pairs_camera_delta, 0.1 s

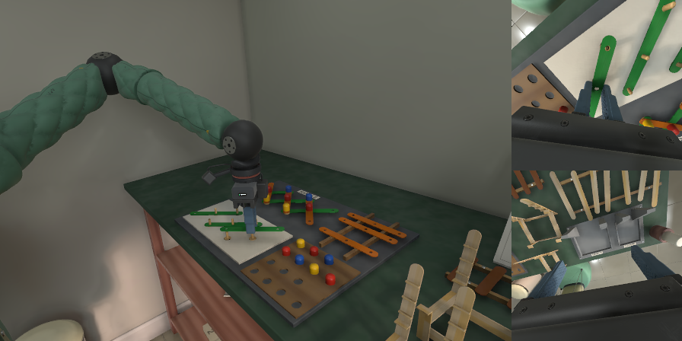R 359 80 185, 8 94 34, 55 24 -80, 110. L -10 130 744, 9 94 34, 15 -35 93, 17. Base. Camera 422, -9 -94 -34

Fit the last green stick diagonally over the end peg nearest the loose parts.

R: position x=+0 y=+0 z=+0 | L: position x=+0 y=+2 z=+0 rotation rx=+0.0 ry=-0.2 rz=-0.1 grip=-17 | base forward=+0 left=+0 turn_left=+0.0
